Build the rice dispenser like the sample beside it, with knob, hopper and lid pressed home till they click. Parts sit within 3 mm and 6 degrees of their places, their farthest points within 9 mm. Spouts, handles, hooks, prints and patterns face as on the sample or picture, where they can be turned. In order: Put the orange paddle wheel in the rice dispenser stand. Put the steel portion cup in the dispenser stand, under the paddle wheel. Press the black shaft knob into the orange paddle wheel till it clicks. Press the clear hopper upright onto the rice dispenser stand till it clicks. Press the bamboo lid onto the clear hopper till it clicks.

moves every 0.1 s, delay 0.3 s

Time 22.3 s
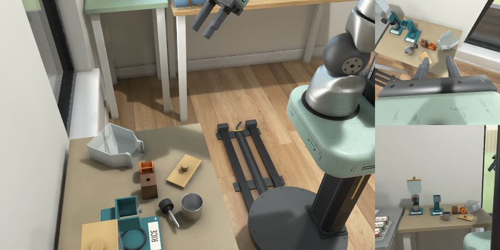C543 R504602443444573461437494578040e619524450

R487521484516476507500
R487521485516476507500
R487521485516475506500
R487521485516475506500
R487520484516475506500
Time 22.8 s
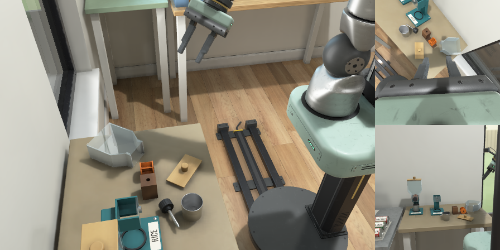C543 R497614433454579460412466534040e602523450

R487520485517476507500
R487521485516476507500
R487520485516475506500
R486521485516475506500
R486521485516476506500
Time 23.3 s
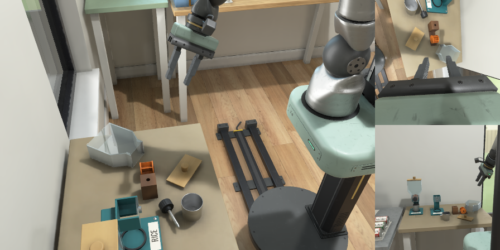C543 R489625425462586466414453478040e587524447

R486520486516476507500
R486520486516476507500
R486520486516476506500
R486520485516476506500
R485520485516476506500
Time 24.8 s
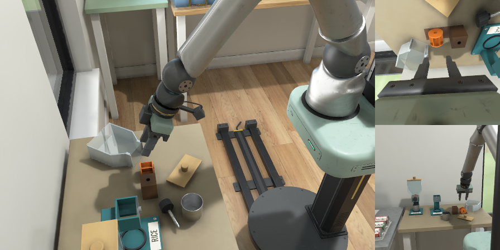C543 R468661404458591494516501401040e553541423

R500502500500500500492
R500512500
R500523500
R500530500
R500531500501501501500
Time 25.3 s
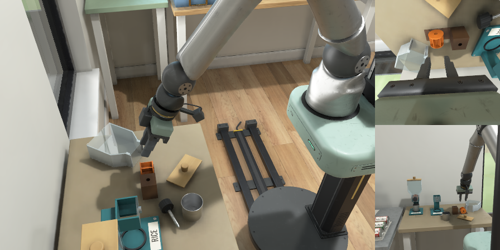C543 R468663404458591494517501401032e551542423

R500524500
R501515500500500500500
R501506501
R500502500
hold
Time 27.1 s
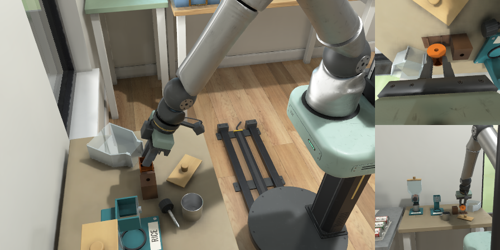C543 R468666401458591495516502401022e551545418

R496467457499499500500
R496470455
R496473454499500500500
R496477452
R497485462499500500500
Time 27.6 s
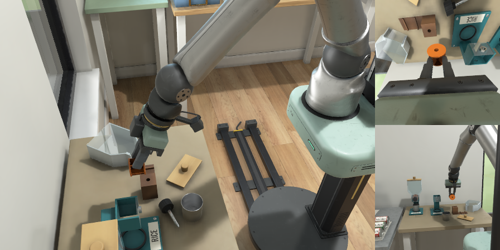C543 R466646378458591494517501401017e559542412

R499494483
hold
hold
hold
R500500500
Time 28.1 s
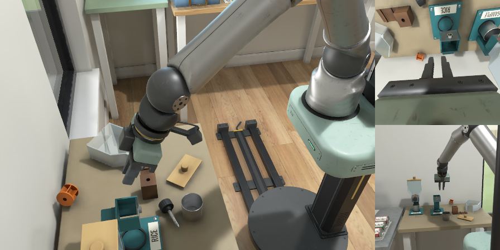C543 R465639363458591493516500401017e560544406

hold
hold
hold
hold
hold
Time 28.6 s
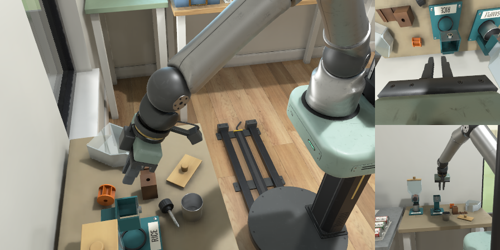C543 R465639363458590492516499401017e560544406

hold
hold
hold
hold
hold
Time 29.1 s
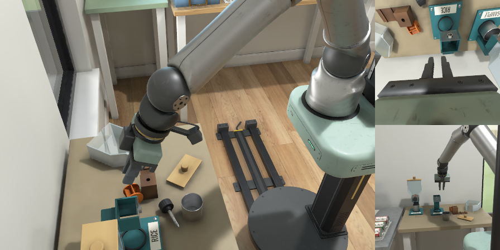C543 R465639363458590492516499401017e560544406

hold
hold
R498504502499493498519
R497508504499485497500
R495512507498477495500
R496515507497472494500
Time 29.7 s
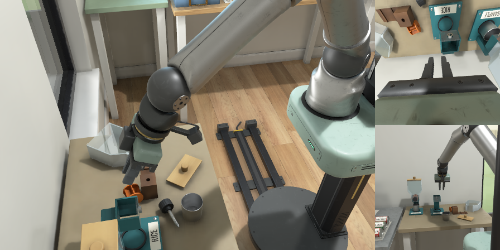C543 R465640363459591492518499402017e559544408

R494515509496470494500
R495514509496469493500
R496515509496470493500
R496516510496470494500
R496515510496469494500
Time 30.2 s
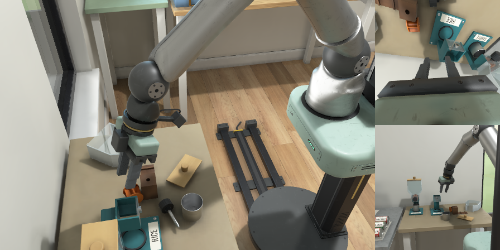C543 R463647367477593471561491422036e542549426

R496515511496469494500
R496515511497470493500
R496515512497470493500
R496516512497470494500
R497516513496470494500
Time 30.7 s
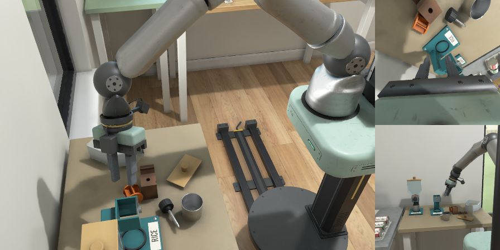C543 R460655373510591461592477470036e524566438

R498519513496470494500
R498522513497472494500
R500522509499481496500
R502519505499491498500
R501510503
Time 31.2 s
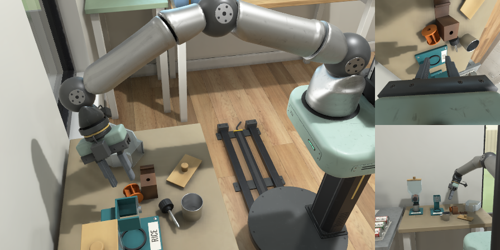C543 R458665380542586470590465526036e512593434

R500503501
hold
hold
R500510501501500501496
R502518502
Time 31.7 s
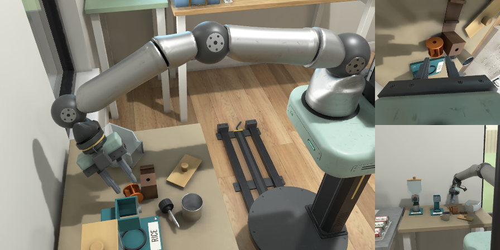C543 R459671382548584475585463538036e511599432

R503517501
R501511501
R501506501
hold
hold
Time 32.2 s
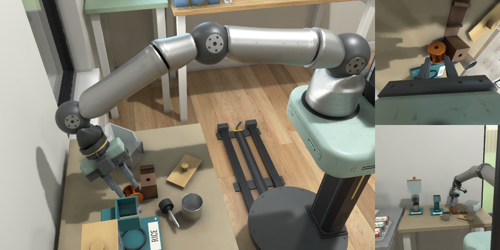C543 R460677382547585475585464538032e510601433

R500500500500500500484
hold
hold
hold
R500500500500500500494
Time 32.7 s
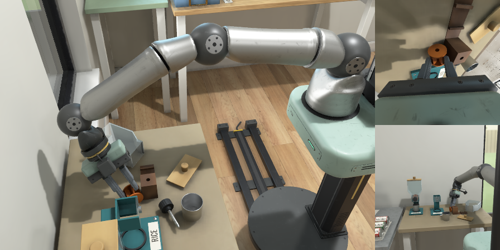C543 R460678383547585475585464538021e510601433

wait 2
R498486499
R497471497500502500500
R498460493501509502500
R500455488503517505500
R502453484504524506500
R503456481504528507500
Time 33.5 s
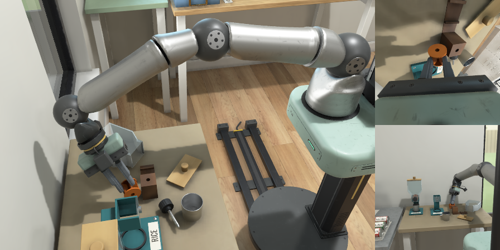C543 R459667381544585473588465532021e512594434

R502459481504529508500
R502461482504529508500
R502466482504529507500
R502472483504528507500
R502478483504529508500
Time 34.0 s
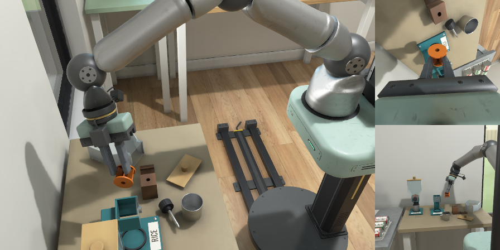C543 R460645372518592465596476486021e523568436

R502484484504529508500
R503491485505529508500
R503497485505529508500
R503502484504529508500
R503507486504529508500
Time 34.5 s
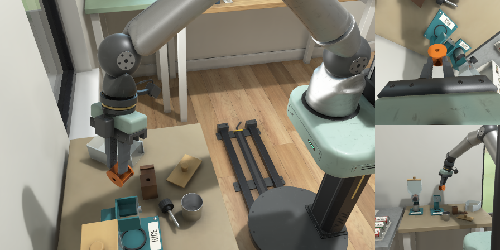C543 R461633362482595473572494431021e543548425

R504511486504529507500
R504514487504527507500
R503517491503519505500
R502517496501510503500
R500510500500504501500
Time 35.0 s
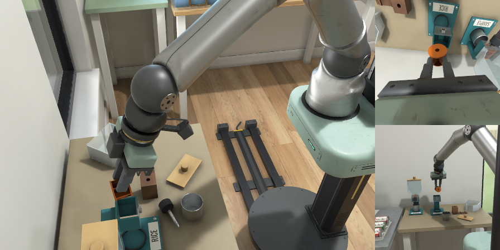C543 R463637354460592496526508404021e555548405

hold
hold
R501500499
R502501499501500501500
R503502500
hold
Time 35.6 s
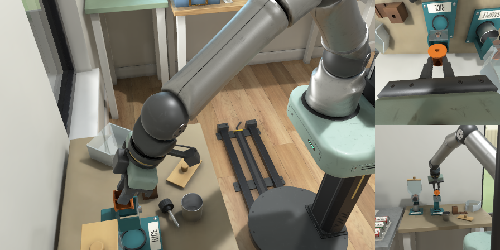C543 R464642353458591501517509402021e556551400

R500501500
R500503500
R500505500
R500506500
R500506500
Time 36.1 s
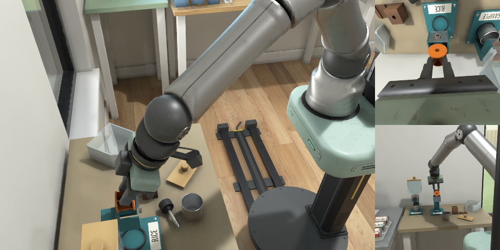C543 R465642353457590502517510402021e557551399

R500506500
R500506500
R500506500
R500505500
R500505500
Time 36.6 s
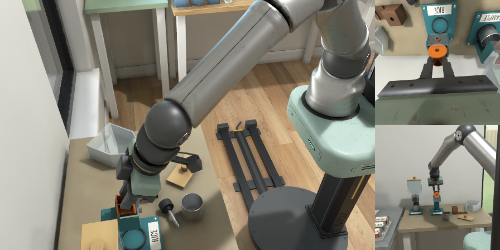C543 R465646353457590502517510402021e556552398

R500505500
R500506500
R500505500
R500505500
R500505500
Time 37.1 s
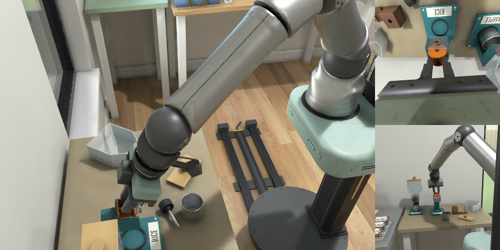C543 R465649353457590502517510402021e556553397

R500506500
R500505500
R500503500
hold
hold
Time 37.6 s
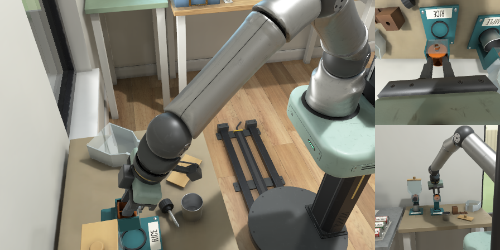C543 R465652353457590502517510402021e555554396

R501501500500500500510
R501501500500500500504
hold
hold
hold
hold
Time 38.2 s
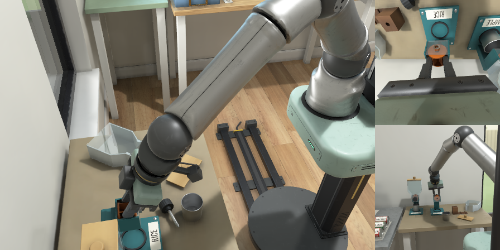C543 R465652353457590502517510402025e555554396

R502488501497504499500
R506478503494508497500
R512484507489515495500
R516496510485521493500
R517503510483523493500
R518507509482524493540
R518509509483524492540
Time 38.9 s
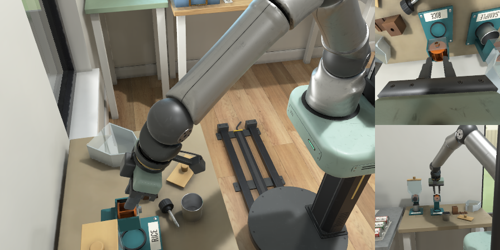C543 R469646355462592497499497400025e557548402

R517508509483523492539
R517507509482523492500
R517508509482524492500
R516507509483523492500
R517507509483523492500
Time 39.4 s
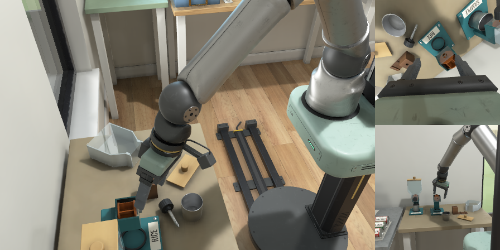C543 R478650360471594481453469417085e559542411

R516507510483524493500
R515507510483523493500
R514506508485520493500
R512505507487517494500
R511506506488516495500
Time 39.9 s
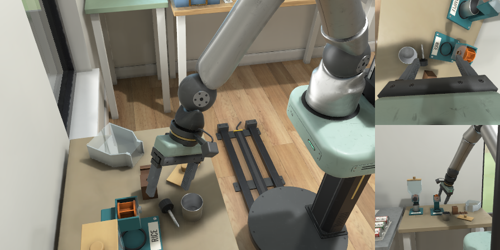C543 R488654366471588463419457461085e557538424

R510506507489515495500
R510504507489514495500
R510503506488515495500e474519553
R511505507486518494500
R513506508484521493500
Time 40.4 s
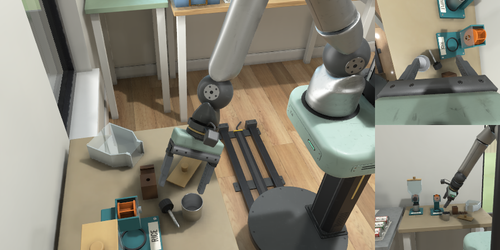C543 R494658370466582453408462500085e547541447

R513505510482523493500
R514506510482523493500
R513509509482523493500
R510512507483522493500
R504515502489516495500
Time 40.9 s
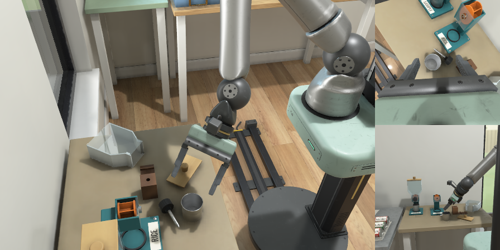C543 R500660374457573447411477540085e534557473

R498516497495508498500
R497510496
R499504499
R501501500500500500500
hold
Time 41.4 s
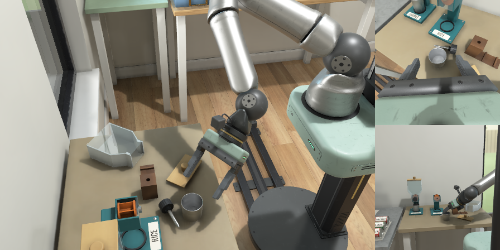C543 R504667376446564446429500571085e522584485

R499501500500500500485
R496508496
R492516491
R489522488
R489524489
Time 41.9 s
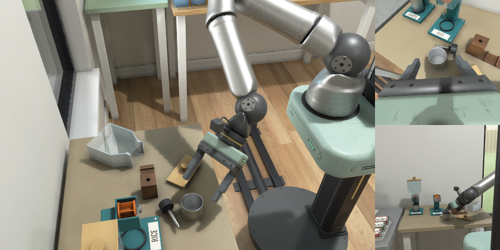C543 R503668376446564446429500571070e521586484

R491519491
R494511494
R498505498
hold
R500500500
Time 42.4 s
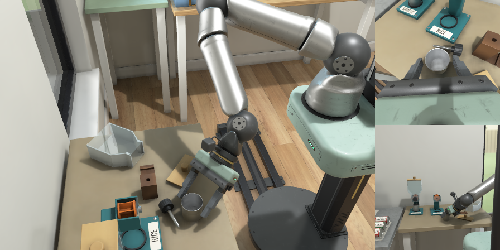C543 R498679371446564446429500571070e516596480

R500500500500500500470
hold
hold
hold
hold
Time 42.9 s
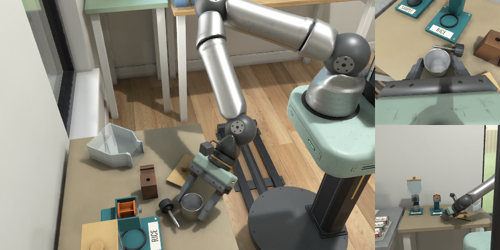C543 R498680370446564446429500571052e515597479

hold
R498485499500501500500
R495470496500504499500
R487469489500515499500
R479476480500525500500
R475491475500530500500
R474506476500530500500
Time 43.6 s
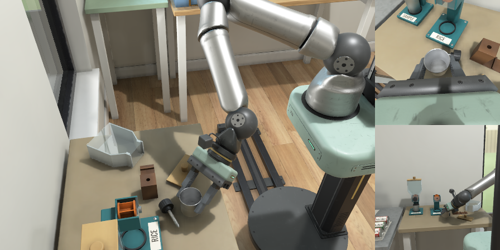C543 R495670368441565452437501578051e516588474

R470515480501525500500
R466516483501518501500
R471511489500509501500
R481506496e498510495
R491501499e499505501
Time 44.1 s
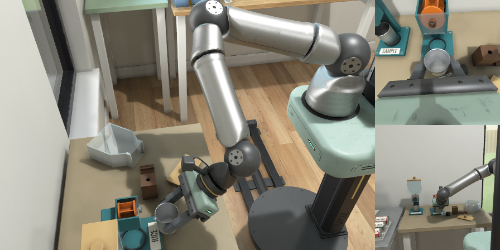C543 R479672356425565485481500598051e510595445

R497501499500500500500e499503501
R499500500
hold
hold
hold
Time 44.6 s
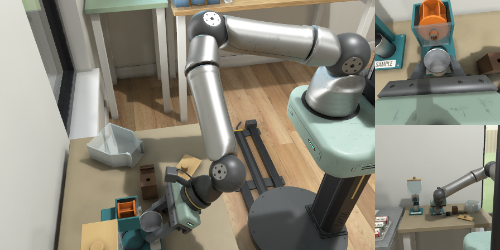C543 R473674355425565487483500599051e510598444

R492500498
R483500497
R478501496
R478500496
R484500497
R492500499
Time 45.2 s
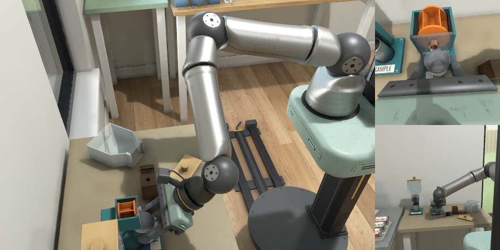C543 R467674354425565487483500599051e510599443

R497501500
R499503500
R500504500
R501505500
R501505500
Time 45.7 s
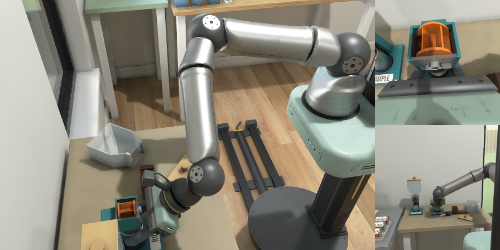C543 R462675353425565487483500599051e510600443

R500505500
hold
hold
R500500500500500500516
hold
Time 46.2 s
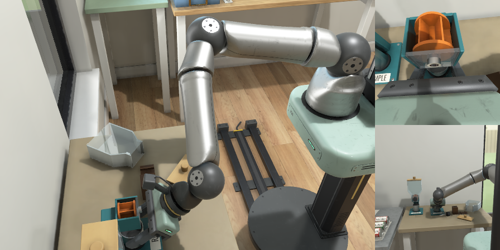C543 R462677353425564487483500599051e509601442

hold
hold
R500500500
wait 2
R514496502
R527491505501498500500
R531488509506490499500e503484515
R529490512511482497500e505478522
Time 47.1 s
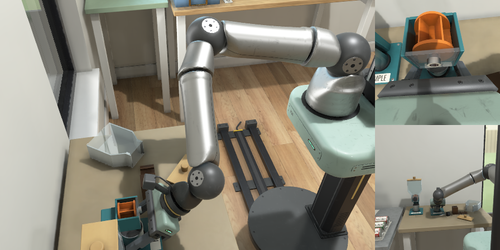C543 R463677353425565487483500599067e509600443

R521492512513476496500e508472523
R512495511515474495484e510470522
R507497511516473495500e510474519
R506497510515473495500
R505497511515473495500
